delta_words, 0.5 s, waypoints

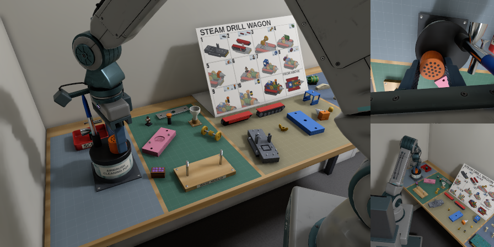R -172 367 485, 0 100 1, -59 -1 81, 41. Base. Camera 1267, -2 55 84, 100 3 0

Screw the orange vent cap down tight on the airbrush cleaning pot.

R right 0 cw 46 close 40 B500500500
